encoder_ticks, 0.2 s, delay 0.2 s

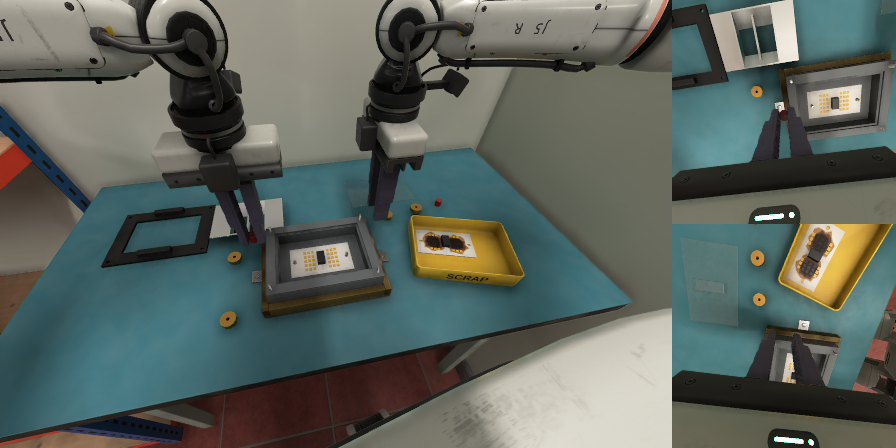R joints 118 48 -108 108 -71 88 -23, 429 -217 96, 0 0 -100, -98 19 0, 27. L joints 116 10 -105 88 -63 82 61, 437 1 102, 0 0 -100, -18 -98 0, 13. Torso joints 238. Base. Camera 144 -28 407, 64 -24 -73, -36 -93 0
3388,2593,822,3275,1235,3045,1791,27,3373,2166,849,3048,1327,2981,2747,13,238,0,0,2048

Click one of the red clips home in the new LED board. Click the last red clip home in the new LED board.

3394,2711,795,3199,1193,3092,1607,27,3354,2075,851,3028,1323,2945,2813,0,238,0,0,2048
